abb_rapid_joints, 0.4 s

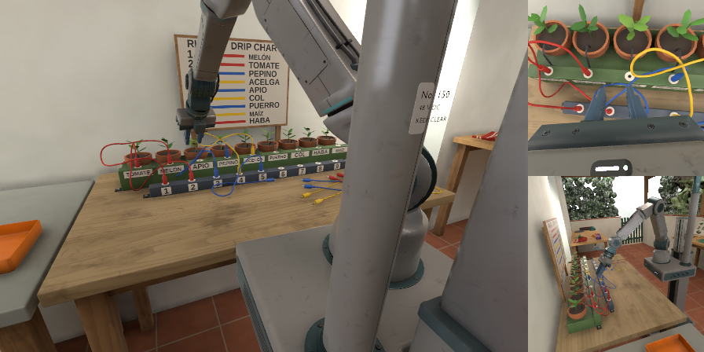R joints -49 33 -31 101 28 17 -10, 642 252 168, 56 13 -82, 22 -98 0, 31. Torso joints 508. Base. Camera -228 299 367, 88 -30 -36, -32 -95 1
MoveAbsJ [-49.4,32.8,-31.2,101.4,28.3,16.5,-9.7], vmax, fine, tool0;
g_MoveTo 30.8;
Set_torso [507.6];
Set_base [0.0,0.0,0.0];

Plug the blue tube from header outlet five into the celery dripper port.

MoveAbsJ [-41.6,29.3,-34.4,102.8,26.3,31.8,-13.0], vmax, fine, tool0;
g_MoveTo 40.7;
Set_torso [506.7];
